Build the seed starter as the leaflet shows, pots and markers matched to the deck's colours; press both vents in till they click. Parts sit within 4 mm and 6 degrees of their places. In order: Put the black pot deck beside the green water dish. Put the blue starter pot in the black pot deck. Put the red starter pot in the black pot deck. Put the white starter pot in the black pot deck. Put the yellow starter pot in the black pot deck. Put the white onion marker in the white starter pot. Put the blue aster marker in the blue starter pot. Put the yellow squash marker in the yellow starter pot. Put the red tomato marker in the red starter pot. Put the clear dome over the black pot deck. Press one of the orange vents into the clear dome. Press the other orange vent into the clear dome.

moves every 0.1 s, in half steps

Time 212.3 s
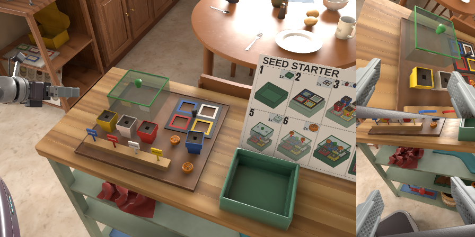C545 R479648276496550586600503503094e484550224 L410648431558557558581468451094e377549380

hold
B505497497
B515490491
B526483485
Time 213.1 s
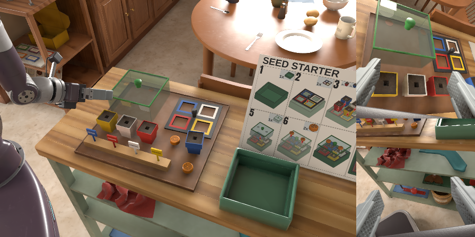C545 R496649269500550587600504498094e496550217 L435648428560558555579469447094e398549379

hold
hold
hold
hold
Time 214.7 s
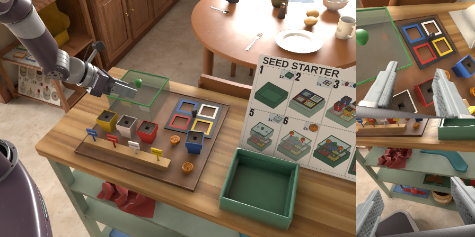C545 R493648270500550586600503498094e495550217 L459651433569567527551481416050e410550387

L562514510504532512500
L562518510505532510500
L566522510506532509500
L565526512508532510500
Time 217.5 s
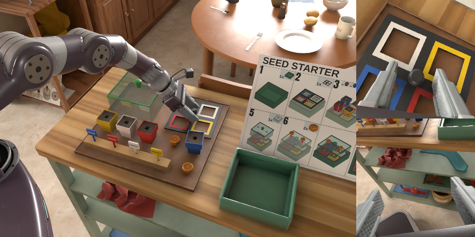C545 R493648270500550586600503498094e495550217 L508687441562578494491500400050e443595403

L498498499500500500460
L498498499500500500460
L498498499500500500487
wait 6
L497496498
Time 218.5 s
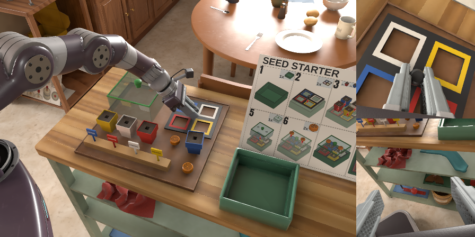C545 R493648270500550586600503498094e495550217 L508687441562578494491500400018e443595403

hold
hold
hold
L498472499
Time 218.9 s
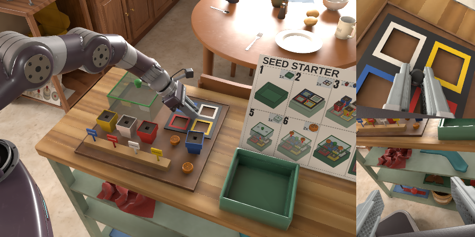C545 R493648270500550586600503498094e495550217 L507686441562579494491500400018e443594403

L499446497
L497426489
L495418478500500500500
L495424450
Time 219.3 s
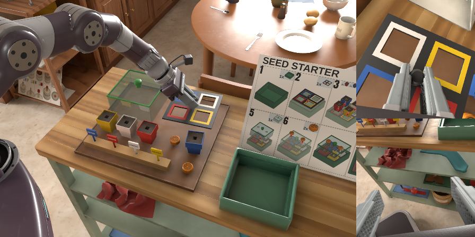C545 R493648270500550586600503498094e495550217 L507670438562578496492501400018e442579401

L494438421500502500500
L493448404500504500500
L494456395
L502466393497504501500
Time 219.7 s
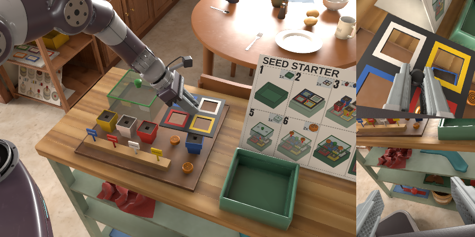C545 R493648270500550586600503498094e495550217 L506660417562578495491502400018e442562390

L511472394
L526482396498504499500
L543492400
L556504408
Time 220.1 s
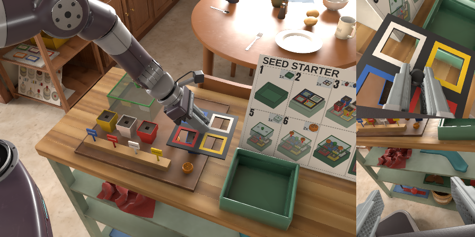C545 R493648270500550586600503498094e495550217 L514657395562578494489501401018e445556376

L568514420498502499500
L578524430498504499500
L583530441
L582532450
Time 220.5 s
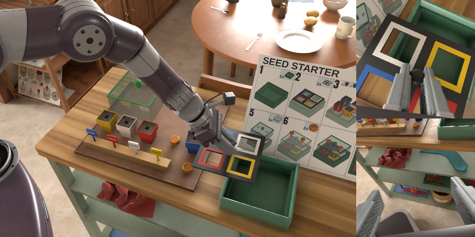C545 R493648270500550586600503498094e495550217 L531664381561579492487500401018e456562368

L579532455
L562524468501502498500
L542516477
L521506489499500497500
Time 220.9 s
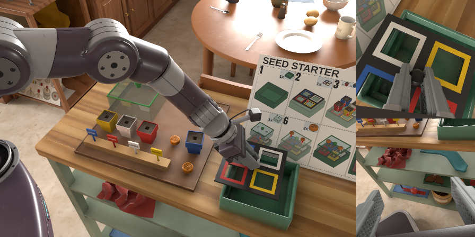C545 R493648270500550586600503498094e495550217 L544669374561579492486500401018e465571364

hold
hold
hold
hold
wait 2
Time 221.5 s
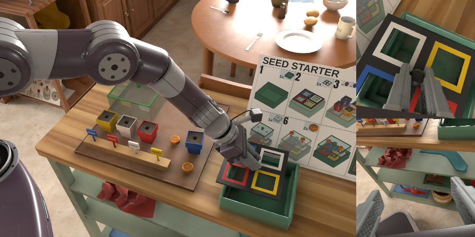C545 R493648270500550586600503498094e495550217 L544669374562578492486500401018e465572364

L496498502
hold
hold
hold
L509498482
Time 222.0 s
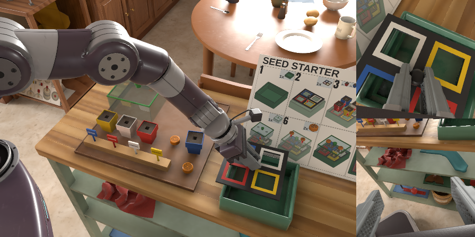C545 R493648270500550586600503498094e495550217 L544669374562578492486500401018e465572364

L519502465500498500500
L519510465
L512518472
L505518484
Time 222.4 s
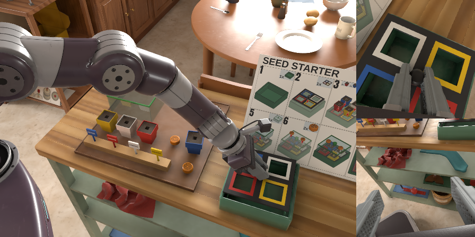C545 R493648269500550586600503498094e495550217 L549672367562578492487500401018e468575359

L499518497
L498516503
L496516502
L497514501
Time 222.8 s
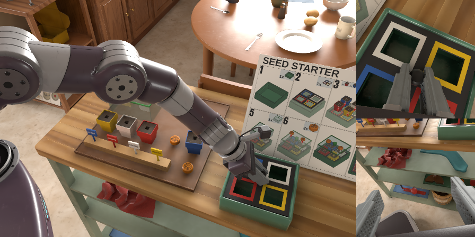C545 R493648270500550586600503498094e495550217 L549676367562578492487500401018e469579359

L496516500
L497508501
hold
hold
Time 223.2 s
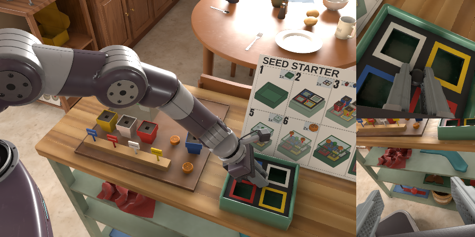C545 R493648270500550586600503498094e495550217 L549678367562578492487500401018e469581359

L497500501500500500522
hold
hold
hold
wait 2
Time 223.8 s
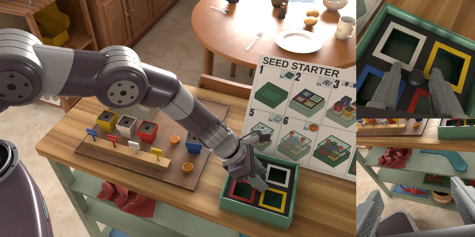C545 R493648270500550586600503498094e495550217 L549679367562578492487500401040e469581359

L489476503
L479454508500500500506
L462446524501502498500
L443452540499502497510
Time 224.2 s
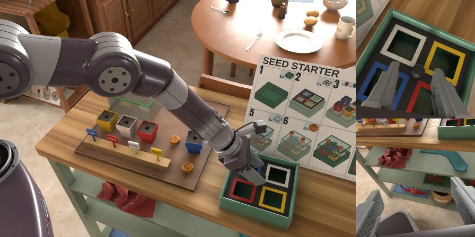C545 R493648270500550587600503498094e495550217 L545671369562578492487501401046e465574360

L429470555498504496500
L423488565498506496508
L419496570499506494500
L418498572500506496500
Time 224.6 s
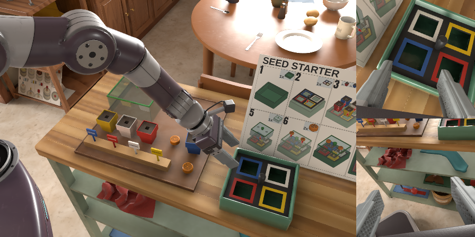C545 R493648270500550586600503498094e495550217 L528667382565576489483500401064e454568369

L418498572499506497500
L418496569498506496500
L420496568499504494500
L425498564499504494500
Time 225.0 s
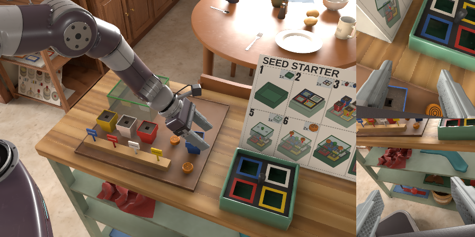C545 R493648270500550586600503498094e495550217 L511666398567573486480500402064e444567380

L441498551499504497500
L457498535
L477498519500502500500
L492498505
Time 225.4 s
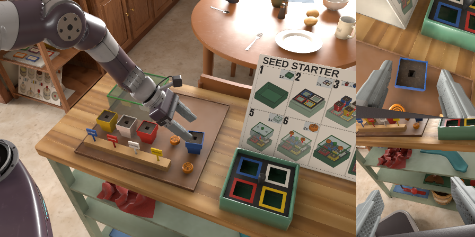C545 R493648270500550586600503498094e495550217 L502666406568572484477500403064e438567386

hold
hold
hold
hold
L507512500
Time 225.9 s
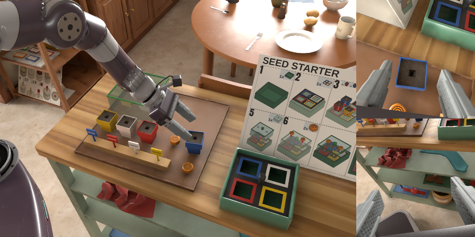C545 R493648270500550586600503498094e495550217 L502666406568572484477500403064e438567386

L515526498500498500500
L518532497500496500500
L515530498
L511526497
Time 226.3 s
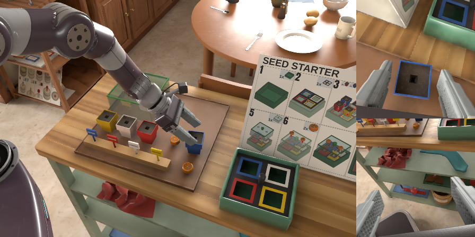C545 R493648270500550586600503498094e495550217 L506673405568572485479500402064e441573386

L506522499
L504520498
L504518498
L501510498
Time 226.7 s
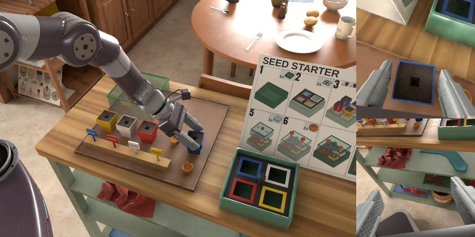C545 R493648270500550586600503498094e495550217 L508678405568572485479500402064e443578387

hold
hold
L497496501500500500474
hold
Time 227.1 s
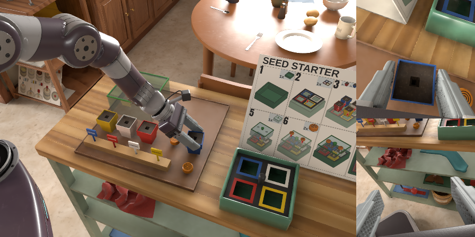C545 R493648270500550586600503498094e495550217 L507678405568572485479500402050e443578386

hold
L500500500
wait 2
L498474499
L503448495
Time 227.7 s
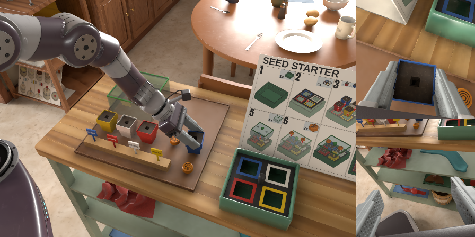C545 R493648270500550586600503498094e495550217 L508677405568572486479500402050e443577386

L518432483498502499500
L537426471498506499500
L557432457500508500500
L572446448500510500500
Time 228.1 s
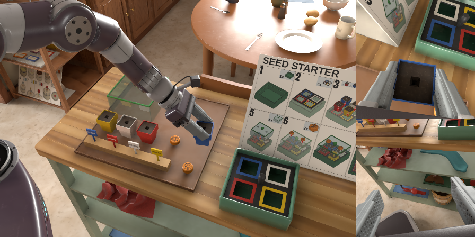C545 R493648270500550586600503498094e495550217 L516662399567572483476500403050e445565381

L580462441500512500500
L583476438500512500500
L582492440501512498500
L577504444499510497500
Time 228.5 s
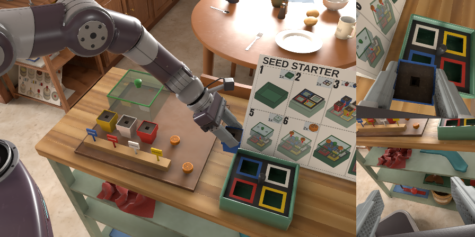C545 R493648270500550586600503498094e495550217 L534657386565573478467500406050e455565374

L560508455498508499500
L540506469501506498500
L518502485
hold
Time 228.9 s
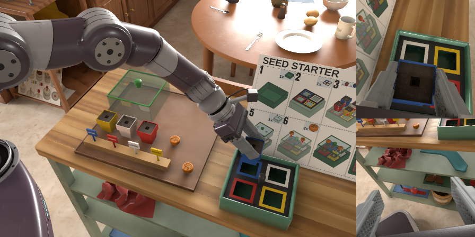C545 R493648270500550586600503498094e495550217 L544659378564572475463501407050e462569371

L497498501498500499500
hold
hold
L497518501
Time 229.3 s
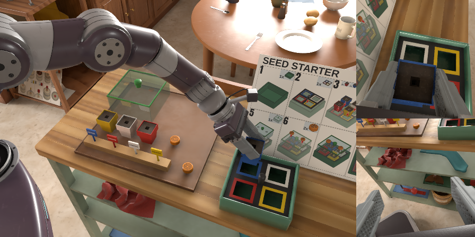C545 R493648270500550586600503498094e495550217 L544659378565572474463500407050e462570371

L497538501
L497542501
L496538502
L496534502
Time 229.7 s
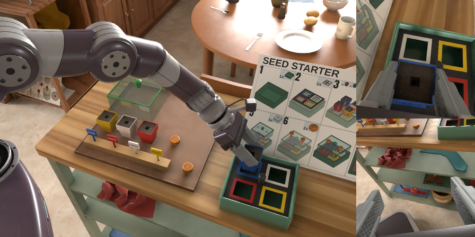C545 R493648270500550586600503498094e495550217 L544668378564572474463500407050e463577372

L497528501
L497526501
L496528500
L496526500
